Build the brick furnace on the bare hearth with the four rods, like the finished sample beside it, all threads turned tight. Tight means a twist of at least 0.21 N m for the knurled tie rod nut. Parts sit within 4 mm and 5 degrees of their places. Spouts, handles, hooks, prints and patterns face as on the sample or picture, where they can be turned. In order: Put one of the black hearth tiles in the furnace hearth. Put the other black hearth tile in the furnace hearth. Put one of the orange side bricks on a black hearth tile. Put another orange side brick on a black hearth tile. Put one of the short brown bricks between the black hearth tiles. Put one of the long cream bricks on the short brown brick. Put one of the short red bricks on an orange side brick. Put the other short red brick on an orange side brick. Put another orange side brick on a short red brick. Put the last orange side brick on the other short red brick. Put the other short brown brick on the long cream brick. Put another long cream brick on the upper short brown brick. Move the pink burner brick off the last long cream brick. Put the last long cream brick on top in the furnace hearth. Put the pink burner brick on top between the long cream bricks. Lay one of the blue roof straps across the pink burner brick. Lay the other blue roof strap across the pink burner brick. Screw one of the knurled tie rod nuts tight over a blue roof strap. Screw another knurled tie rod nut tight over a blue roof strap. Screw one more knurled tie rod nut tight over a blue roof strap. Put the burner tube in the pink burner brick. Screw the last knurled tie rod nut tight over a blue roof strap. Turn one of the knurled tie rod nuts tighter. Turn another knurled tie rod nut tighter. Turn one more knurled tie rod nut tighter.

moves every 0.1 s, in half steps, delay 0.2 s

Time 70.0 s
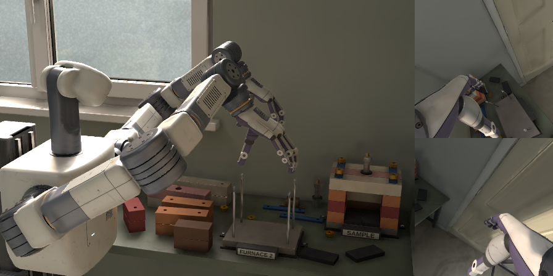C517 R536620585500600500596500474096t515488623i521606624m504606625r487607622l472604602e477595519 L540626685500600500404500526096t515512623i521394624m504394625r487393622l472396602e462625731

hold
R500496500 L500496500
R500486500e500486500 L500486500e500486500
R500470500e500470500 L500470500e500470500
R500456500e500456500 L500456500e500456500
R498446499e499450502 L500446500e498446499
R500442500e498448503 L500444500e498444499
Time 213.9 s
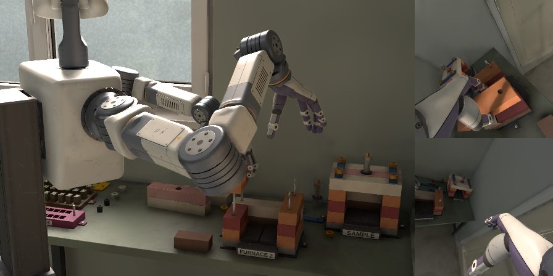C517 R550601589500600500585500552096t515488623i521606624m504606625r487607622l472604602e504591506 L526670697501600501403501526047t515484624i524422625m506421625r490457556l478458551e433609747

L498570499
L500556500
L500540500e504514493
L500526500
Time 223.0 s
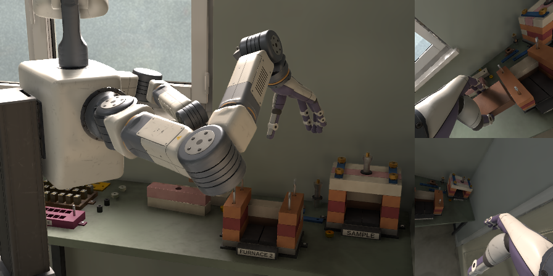C517 R550601589500600500585500552096t515488623i521606624m504606625r487607622l472604602e504591506 L502663688501600500475500403048t515485624i523423625m507423625r490458557l478459551e453608733

L601474540500502500500e520452477
L606492543e526488472
L605508545500502500500e527508470
L601522542e529528466
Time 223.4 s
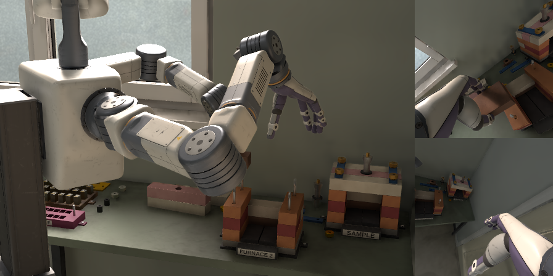C517 R550601589500600500585500552096t515488623i521606624m504606625r487607622l472604602e504591506 L519653694500600500474500403048t515485624i524423625m507423625r490458556l478458551e458589730

L593546537
L585564532501502498500
L566582527
L540592516
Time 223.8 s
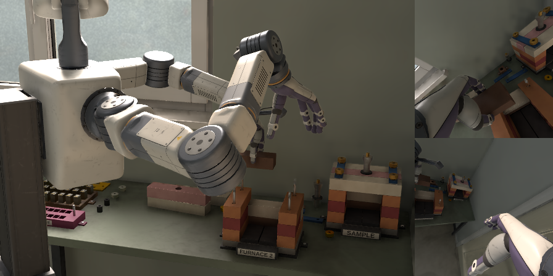C517 R550601589500600500585500552096t515488623i521606624m504606625r487607622l472604602e504591506 L542658704499600499473499404048t515485624i524423625m507423625r490458556l478458551e464593723

L517588507
L503568502e507536483
L499542502
L498518499
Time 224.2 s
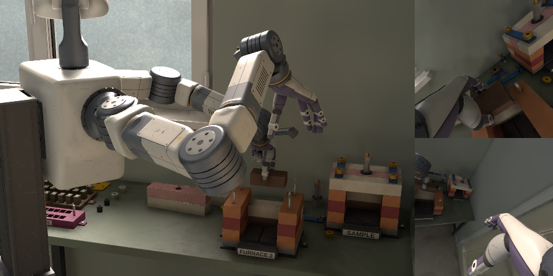C517 R550601589500600500585500552096t515488623i521606624m504606625r487607622l472604602e504591506 L550674707500600500473500404048t515485624i524423625m507423625r490458556l478458551e468604715

hold
hold
hold
L499506502
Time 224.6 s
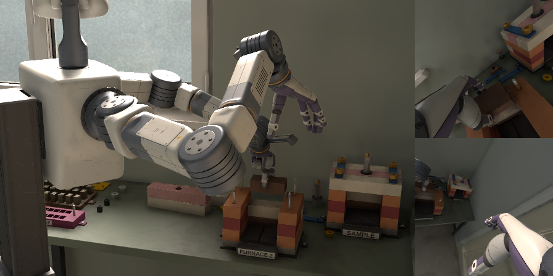C517 R550601589500600500585500552096t515488623i521606624m504606625r487607622l472604602e504591506 L549678707500600500473500404048t515485624i524423625m507423625r490458556l478458551e469606714

L498510503498500499500
L498514503
L499514502
L498520499
L498526499
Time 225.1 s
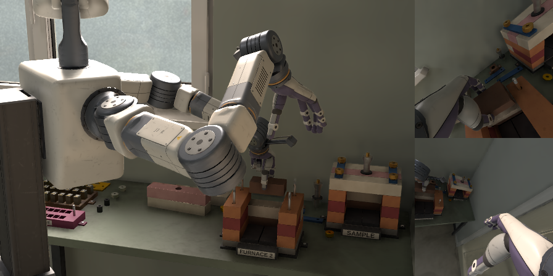C517 R550601589500600500585500552096t515488623i521606624m504606625r487607622l472604602e504591506 L549680707501600499473500404048t515485624i524423625m507423625r490458556l478458551e468607714

L500534500
L500536500
L500532500
L500522500
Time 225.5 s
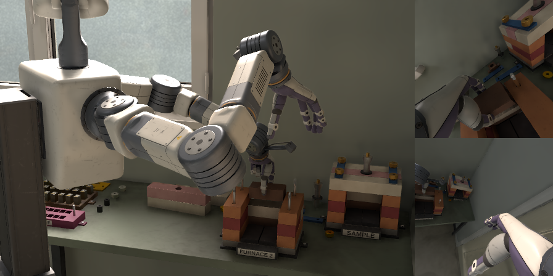C517 R550601589500600500585500552096t515488623i521606624m504606625r487607622l472604602e504591506 L549684707501600499473499404048t515485624i524423625m507423625r490458556l478458551e468611713

L500510500
hold
hold
hold
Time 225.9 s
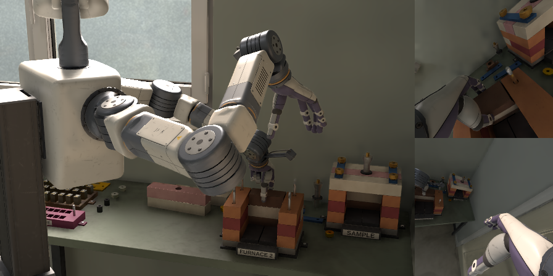C517 R550601589500600500585500552096t515488623i521606624m504606625r487607622l472604602e504591506 L549690707501600499473500404048t515485624i524423625m507423625r490458556l478458551e468614712

L500502500t502478496i499511499m499511498
L500500500t500501500i500501500m500501500
Lt500502500i500498500m500498500
Lt500504500i500496500m500496500
Lt500510499i500489500m500489500r500501502l500501501
Lm500490500r500503503l501503503
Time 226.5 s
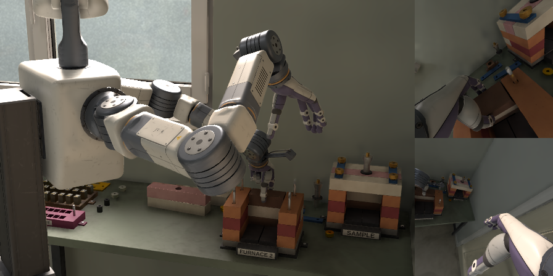C517 R550601589500600500585500552096t515488623i521606624m504606625r487607622l472604602e504591506 L549690707501600499473500404052t515488624i524421625m507421625r490458556l478458551e468614712

Lt500505500i500496500m500495500r500501506l500501504
Lt500499500r500501504l500501503
Li500501500r500500503l500499504
L500498500t500498500r500500502l501501504
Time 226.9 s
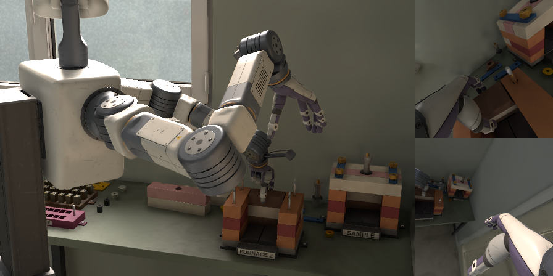C517 R550601589500600500585500552096t515488623i521606624m504606625r487607622l472604602e504591506 L549690707501600499473500404070t515497624i524412626m507411625r490460559l478460554e468614712

L499486502r500500502l501501504
L498468503r500500502
L490446512r500500502e492460531
L480424527r500500502
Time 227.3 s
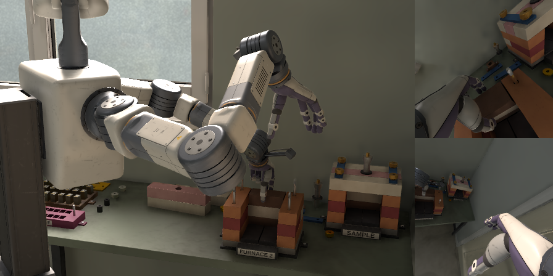C517 R550601589500600500585500552096t515488623i521606624m504606625r487607622l472604602e504591506 L549688707501600499472500404067t515494624i524413626m507412625r490460564l479461559e468613712

L467412543
L456412557500502500500
L446432568e443452575
L438458579499502502500e435464574
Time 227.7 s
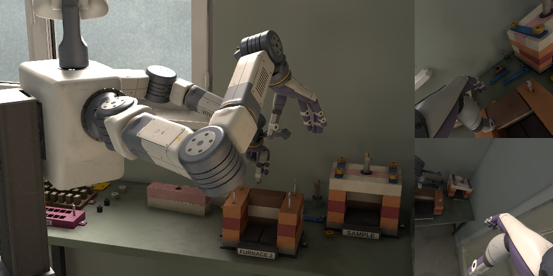C517 R550601589500600500585500552096t515488623i521606624m504606625r487607622l472604602e504591506 L545676712501600500473500404067t515494624i524413626m507412625r490460565l479461560e465604721

L434494586501502503500e432484568
L434528586e433502559
L437552581500504500500e433516552
L440560578e435524544
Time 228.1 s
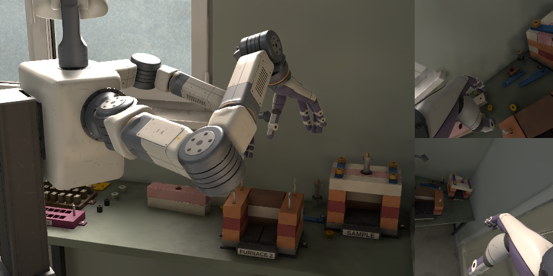C517 R550601589500600500585500552096t515488623i521606624m504606625r487607622l472604602e504591506 L532667729500600500471500404067t515494624i524413626m507412625r490460566l479461560e452597736

L440566578e440524537
L441564576500502500500
L441564576
L440562578500502500500
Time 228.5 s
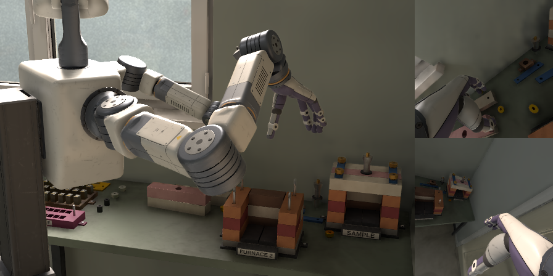C517 R550601589500600500585500552096t515488623i521606624m504606625r487607622l472604602e503591506 L520679745501600500469500405067t515494624i524413626m507412625r490460566l479461560e439601745

L438564579502502501500e446522520
L438564579e449520516
L441562576500502500500e455518514
L442562574500502500500e459520511
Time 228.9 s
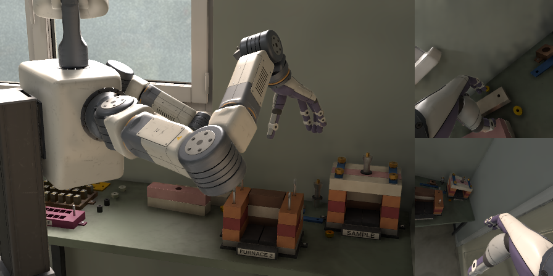C517 R550601589500600500585500552096t515488623i521606624m504606625r487607622l472604602e504591506 L508692760500600500468500405067t515494624i524413626m507412625r490460566l479461560e427606750

L456552557
L473544535
L488532514
hold
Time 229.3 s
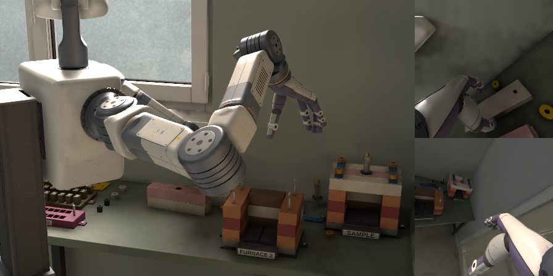C517 R550601589500600500585500552096t515488623i521606624m504606625r487607622l472604602e504591506 L497704773500600500467500406067t515494624i524413626m507412625r490460566l479461560e419609752

hold
hold
L500500500
L499502502500502500500
L500514500500504500500
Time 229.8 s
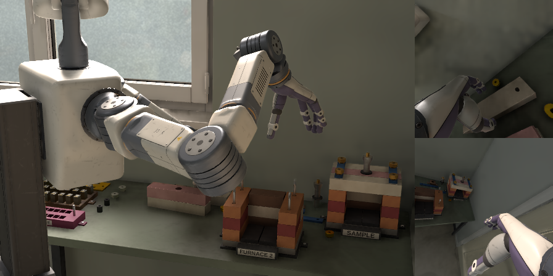C517 R550601589500600500585500552096t515488623i521606624m504606625r487607622l472604602e504591506 L497706774500600500467500406067t515494624i524413626m507412625r490460566l479461560e419612752

L500528500500504500500
L500534500500504500500
L500532500
L500530500
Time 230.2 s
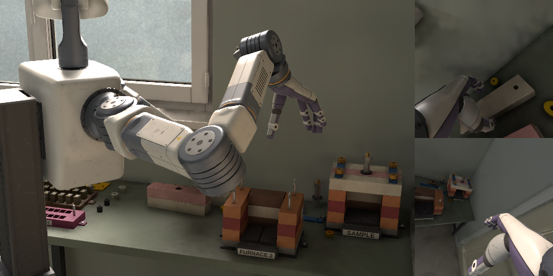C517 R550601589500600500585500552096t515488623i521606624m504606625r487607622l472604602e504591506 L496710774500600500465500406067t515494624i524413626m507412625r490460566l479461560e419613751

L500526500
L500516500
L500506500
hold
